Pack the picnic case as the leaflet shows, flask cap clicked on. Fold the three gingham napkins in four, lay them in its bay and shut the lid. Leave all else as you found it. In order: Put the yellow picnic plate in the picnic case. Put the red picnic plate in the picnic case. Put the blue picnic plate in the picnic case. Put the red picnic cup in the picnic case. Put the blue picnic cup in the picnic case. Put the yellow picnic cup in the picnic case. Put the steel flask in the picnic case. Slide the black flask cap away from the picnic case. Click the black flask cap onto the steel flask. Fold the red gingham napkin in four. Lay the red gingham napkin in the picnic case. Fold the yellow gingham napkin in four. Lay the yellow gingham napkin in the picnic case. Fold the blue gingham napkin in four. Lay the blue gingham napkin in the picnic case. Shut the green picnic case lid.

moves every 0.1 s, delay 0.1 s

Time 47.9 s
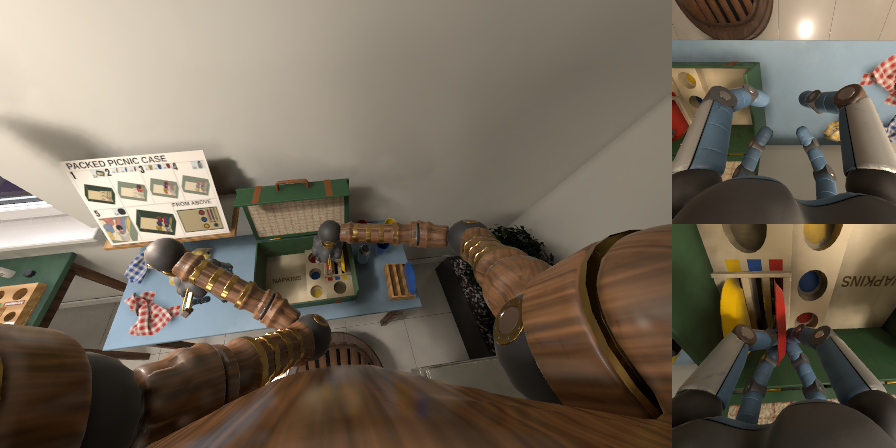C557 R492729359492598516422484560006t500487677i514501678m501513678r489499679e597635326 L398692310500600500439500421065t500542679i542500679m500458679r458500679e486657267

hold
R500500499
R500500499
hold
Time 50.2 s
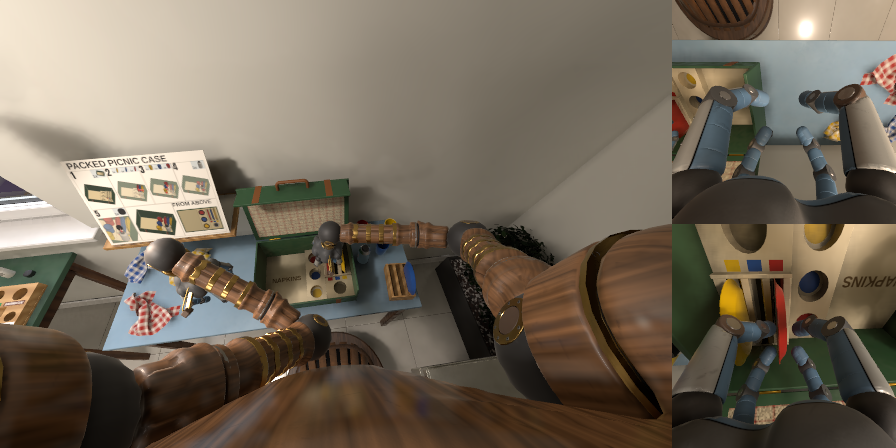C557 R492730359492598516422483560040t500471679i529500679m500530679r470500679e597635326 L398692310500600500439500421065t500542679i542500679m500458679r458500679e486657267

R501487499t500495500i505500500m500505500r496500500
R501484499
R501483499
R500483499
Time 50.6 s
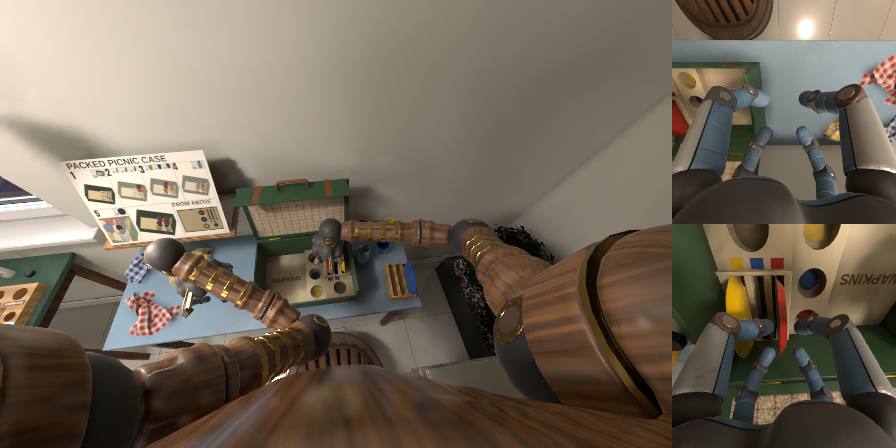C557 R493726359492598516422483560047t500466679i533500679m500533679r467500679e598634327 L398692310500600500439500421065t500542679i542500679m500458679r458500679e486657267

R500482499
R500483499e501492507
R500486499
R500490499
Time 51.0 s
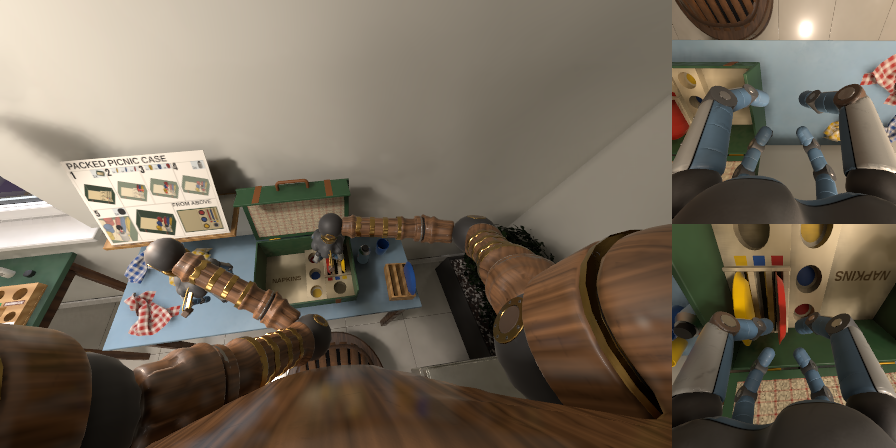C557 R493717359492598516422483560050t500465679i535500679m500535679r466500679e600631328 L398692310500600500439500421065t500542679i542500679m500458679r458500679e486657267

hold
hold
R499499499
R499499499
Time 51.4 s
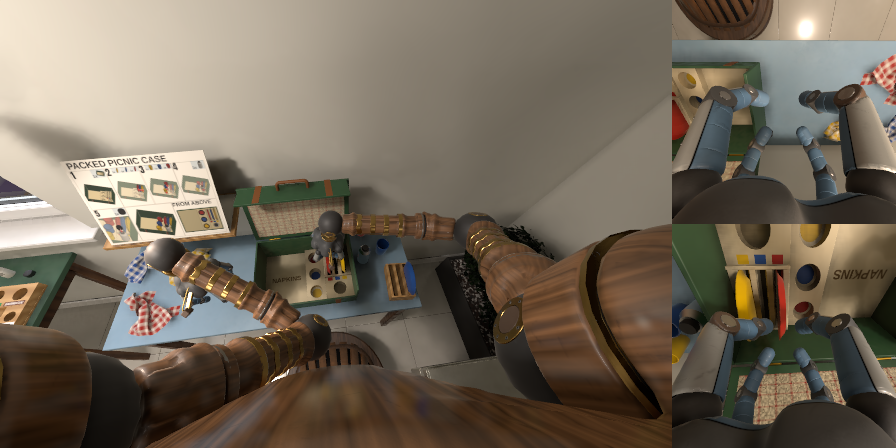C557 R493715359492598516422483560050t500465679i535500679m500535679r466500679e600630329 L398692310500600500439500421065t500542679i542500679m500458679r458500679e486657267

R500499499
R503498498
R507497496
R512495494
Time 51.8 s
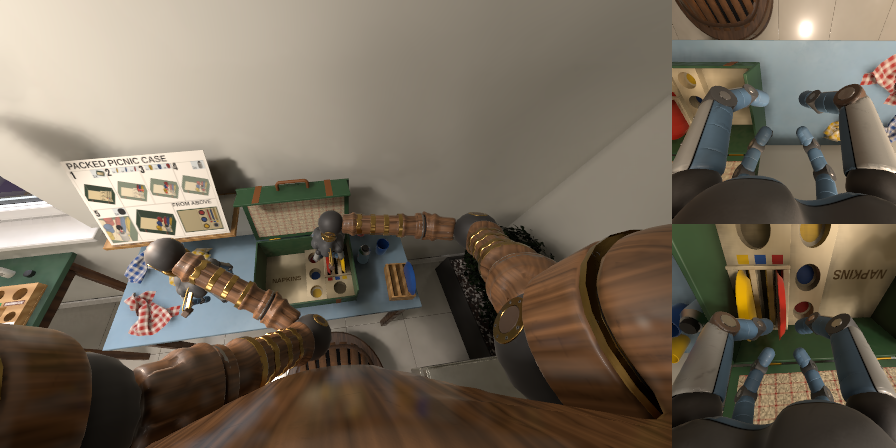C557 R493715359492598516422483560050t500465679i535500679m500535679r466500679e600630329 L398692310500600500439500421065t500542679i542500679m500458679r458500679e486657267

R515493493
R519491492
R522491490t500502500i497500500m500497500r504500500
R527492490t500505500i495500500m500495500
